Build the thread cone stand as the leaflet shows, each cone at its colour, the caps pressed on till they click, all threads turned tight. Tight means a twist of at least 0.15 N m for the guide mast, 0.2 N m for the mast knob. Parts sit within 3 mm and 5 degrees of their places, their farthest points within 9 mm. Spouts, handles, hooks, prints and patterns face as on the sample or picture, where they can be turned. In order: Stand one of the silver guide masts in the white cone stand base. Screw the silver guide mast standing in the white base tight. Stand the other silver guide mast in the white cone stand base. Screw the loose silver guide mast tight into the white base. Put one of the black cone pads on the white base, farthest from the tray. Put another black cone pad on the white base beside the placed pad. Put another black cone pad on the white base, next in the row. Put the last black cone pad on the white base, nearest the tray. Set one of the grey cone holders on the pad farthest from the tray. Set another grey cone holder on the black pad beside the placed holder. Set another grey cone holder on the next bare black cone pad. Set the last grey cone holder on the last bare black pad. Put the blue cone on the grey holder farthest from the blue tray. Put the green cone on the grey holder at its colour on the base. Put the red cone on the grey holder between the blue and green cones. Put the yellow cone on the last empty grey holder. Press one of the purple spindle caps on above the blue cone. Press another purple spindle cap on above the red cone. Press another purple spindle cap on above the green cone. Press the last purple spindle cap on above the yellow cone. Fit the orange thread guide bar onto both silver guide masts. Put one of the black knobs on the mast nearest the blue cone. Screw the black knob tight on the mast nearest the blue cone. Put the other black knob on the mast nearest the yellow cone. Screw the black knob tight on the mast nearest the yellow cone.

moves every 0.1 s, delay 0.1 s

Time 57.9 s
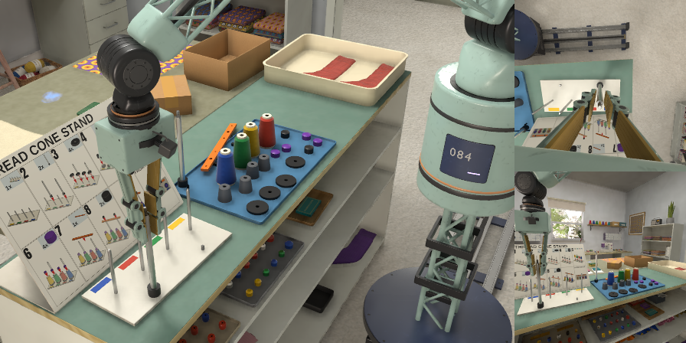C533 R447688486500600500434500425022e533542539

R500500500500468500500
R500500500500475500500
R500500500500484500500
R500500500500491500500
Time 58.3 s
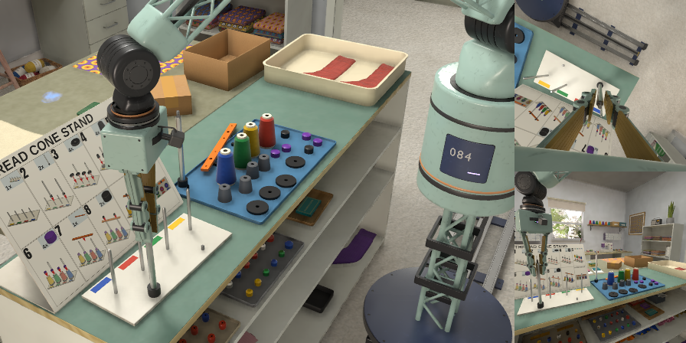C533 R447688486500600500483500402022e533542539

hold
hold
hold
R500499500500500500478
hold
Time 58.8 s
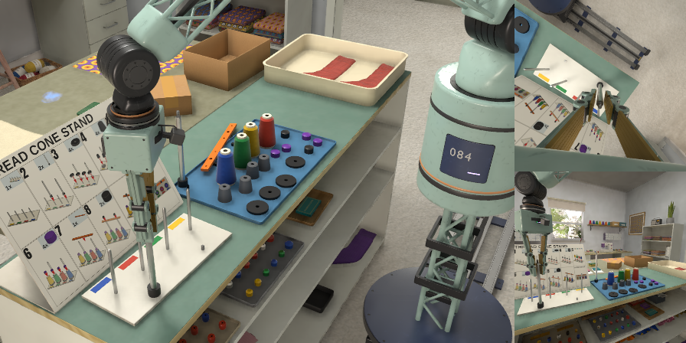C533 R447688486500600500491500400022e533542539

R500500500
hold
hold
hold
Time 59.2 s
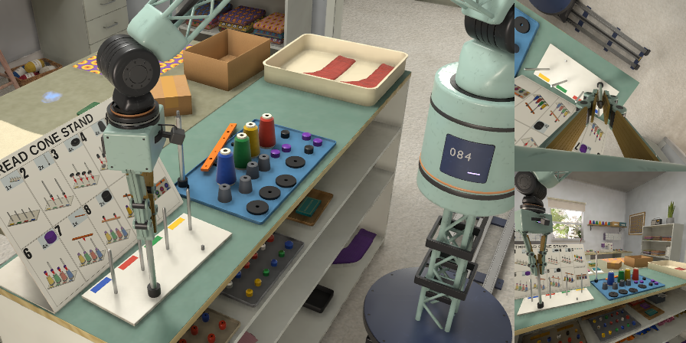C533 R447688487500600500491500400013e533542539

R500500500500503500500
R500500500500517500500
R500500500500533500500
R500500500500540500500
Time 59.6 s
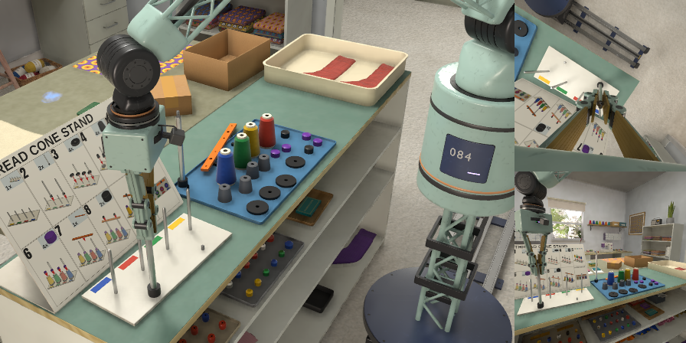C533 R447688487500600500481500402012e533542539

R500500500500541500500
R500500500500541500500
R500500499500542500500
R500500499500541500500
